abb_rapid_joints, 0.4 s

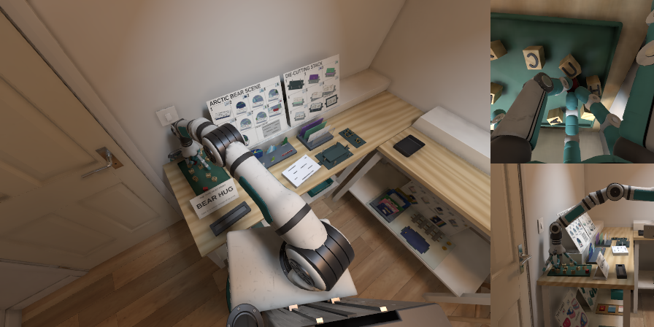R joints -33 72 52 0 55 55, 650 387 852, 0 0 -100, 92 -38 0, 9, tips 0 -13 146, 112 -36 129, 7 10 146, -8 10 146, -109 -35 133. Torso joints 768. Base. Camera 14 180 1703, 56 -8 -83, -13 -99 0
MoveAbsJ [-33.1,72.4,52.5,0.2,54.8,55.3], vmax, fine, tool0;
g_MoveTo 8.7;
Set_thumb [0.0,-12.8,146.1];
Set_index [112.3,-36.3,129.4];
Set_middle [6.8,9.7,146.1];
Set_ring [-7.7,9.8,145.8];
Set_little [-108.8,-35.0,132.9];
Set_torso [768.1];
Set_base [0.0,0.0,0.0];

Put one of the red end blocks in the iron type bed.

MoveAbsJ [-32.9,72.8,51.9,0.0,55.3,46.7], vmax, fine, tool0;
g_MoveTo 4.6;
Set_thumb [0.0,-10.8,144.7];
Set_index [105.5,-33.9,135.3];
Set_middle [6.2,8.6,144.9];
Set_ring [-6.2,8.7,144.6];
Set_little [-106.3,-34.5,134.4];
Set_base [-0.1,0.1,0.0];
